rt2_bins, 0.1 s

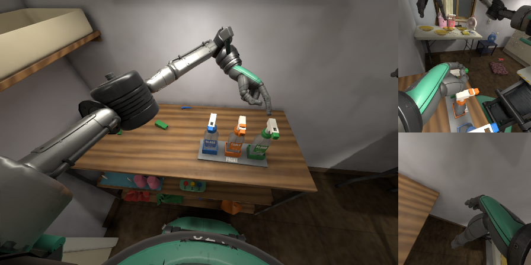R 490 -498 351, 0 0 -100, 99 -17 0, 96, tips 15 -12 123, 21 106 124, 4 106 125, -13 107 122, -28 104 102. L 449 -99 264, -70 4 -71, 7 100 -1, 0, tips 33 -79 94, 29 -110 121, 5 -41 64, -10 -37 59, -22 -38 56. Base. Camera 127 8 545, 62 8 -78, 11 -99 -1

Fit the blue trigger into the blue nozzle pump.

0 128 128 128 128 128 128 0 128 128 128 128 128 128 128 128 128 128 128 128 128 128 128 135 132 131 134 126 143 255 128 128 128 128 128 128 128 128 128 128 128 128 128 128 128 128 128 128
